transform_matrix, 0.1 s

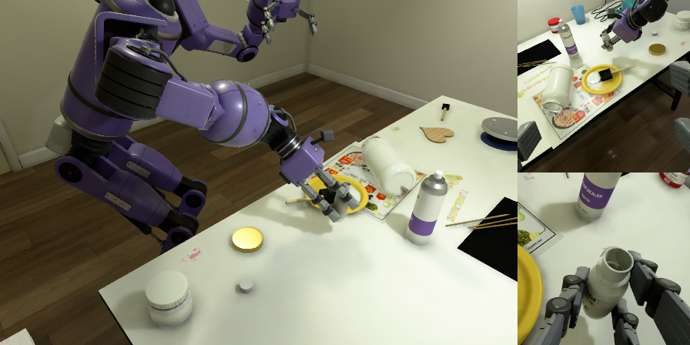R 612 -392 839, 70 -29 -65, -22 -96 19, 32. L 497 104 1086, 23 -82 -52, -96 -29 2, 128. Camera 458 -1057 1383, -5 82 -57, 100 6 0
right matrix: 0.678 -0.221 0.702 0.612 -0.014 -0.957 -0.288 -0.392 0.735 0.185 -0.652 0.839; gripper: 0.032
left matrix: 0.166 -0.958 0.233 0.497 -0.488 -0.285 -0.825 0.104 0.857 0.023 -0.515 1.086; gripper: 0.128

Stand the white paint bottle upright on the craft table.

right matrix: 0.607 -0.265 0.749 0.605 -0.120 -0.962 -0.244 -0.418 0.786 0.058 -0.616 0.834; gripper: 0.031
left matrix: 0.166 -0.958 0.234 0.497 -0.489 -0.286 -0.824 0.104 0.856 0.022 -0.516 1.086
